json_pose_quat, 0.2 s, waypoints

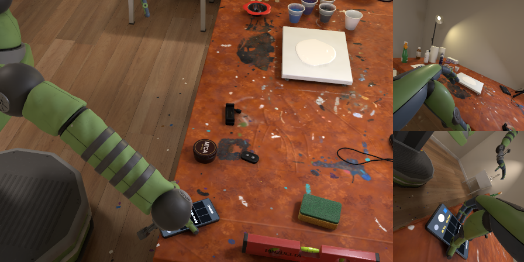R 759 -281 16, 34 26 -91, -53 85 4, 70, tips 15 -1 145, 22 86 143, 6 81 144. L 562 372 220, 70 -39 -60, -62 -75 -24, 118, tips 15 27 141, 23 -110 144, 6 -110 144. Camera 873 -955 953, -10 72 -69, 99 16 2
{"right": {"position": [0.759, -0.281, 0.016], "rotation": [0.203, -0.266, 0.939, 0.079], "gripper": 0.070, "thumb": [0.015, -0.001, 0.145], "index": [0.022, 0.086, 0.143], "middle": [0.006, 0.081, 0.144]}, "left": {"position": [0.562, 0.372, 0.220], "rotation": [0.048, 0.821, -0.351, 0.447], "gripper": 0.118, "thumb": [0.015, 0.027, 0.141], "index": [0.023, -0.110, 0.144], "middle": [0.006, -0.110, 0.144]}}

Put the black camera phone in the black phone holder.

{"right": {"position": [0.755, -0.283, 0.013], "rotation": [0.207, -0.209, 0.954, 0.062], "gripper": 0.054, "thumb": [0.016, 0.007, 0.147], "index": [0.022, 0.080, 0.143], "middle": [0.006, 0.076, 0.143]}, "left": {"rotation": [0.047, 0.821, -0.352, 0.447]}}
